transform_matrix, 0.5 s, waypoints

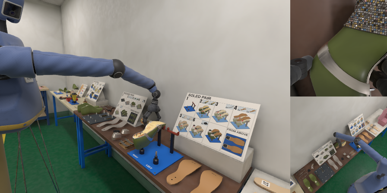R 962 81 63, -15 -2 -99, -98 -11 15, 91, tips 0 -56 176, 15 60 178, -15 56 178. Base. Camera 464 -1004 537, 36 91 -19, 93 -36 3
matrix: 0.110 -0.983 -0.147 0.962 -0.994 -0.108 -0.024 0.081 0.008 0.149 -0.989 0.063; gripper: 0.091; thumb: 0.000 -0.056 0.176; index: 0.015 0.060 0.178; middle: -0.015 0.056 0.178
base: 0.000 0.000 0.000

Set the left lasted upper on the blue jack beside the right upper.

matrix: -0.169 -0.962 -0.213 0.929 -0.971 0.126 0.201 0.028 -0.166 0.241 -0.956 0.209; gripper: 0.076; thumb: 0.000 -0.008 0.164; index: 0.015 0.020 0.172; middle: -0.015 0.016 0.170
